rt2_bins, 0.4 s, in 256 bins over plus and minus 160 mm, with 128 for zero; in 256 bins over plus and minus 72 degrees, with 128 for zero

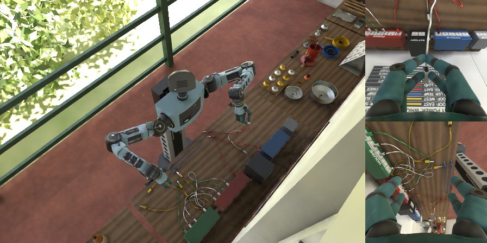R 298 -409 1137, 5 26 -96, -98 17 0, 88, tips 19 -52 131, 19 52 131, -19 52 131, -19 -52 131. L 408 194 1191, 48 0 -88, 0 100 0, 0, tips 19 3 132, 19 -7 132, -19 -10 130, -19 11 130. Base. Camera 780 -662 2594, -40 35 -85, 71 70 -5

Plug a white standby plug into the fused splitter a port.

0 128 128 128 128 128 128 53 128 128 128 128 128 128 128 128 128 128 128 128 128 134 196 128 102 128 255 128 128 128 128 128 128 128 128 128 128 128 128 128 128 128
